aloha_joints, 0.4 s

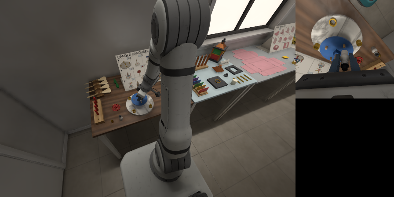R joints 9 17 134 47 23 -97, 475 -2 129, 25 25 -94, -71 70 0, 25. Torso joints 522. Base. Camera -5 123 728, 59 -22 -78, -36 -93 0
[0.159, 0.298, 2.342, 0.818, 0.406, -1.691, 0.23, 0.522, 0.000, 0.000, 0.000]

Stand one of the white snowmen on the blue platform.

[0.166, 0.305, 2.347, 0.840, 0.402, -1.721, 0.17, 0.522, 0.000, 0.000, 0.000]
